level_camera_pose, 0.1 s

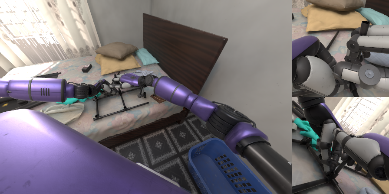R -214 605 670, -43 88 23, -77 -48 42, 0, tips 113 168 139, 42 139 183, 7 145 194, -23 137 185, -56 120 159. L -288 635 686, 58 77 25, 38 2 -92, 0, tips 28 -66 218, 30 -88 219, 11 -76 123, -17 -71 109, -37 -70 99. Camera 672, 0 72 70, 100 1 0
R446651417457588523423452542000t500500500i500500500m500500500r500500500l500500500 L428659421558577525538502408000t500500500i500500500m500500500r500500500l500500500

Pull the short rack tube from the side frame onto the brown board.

R446651418456587524424450542000i494498500m506502501r500501500 L428664421557578524538500408000t499491498i500505499r500500499l501500500
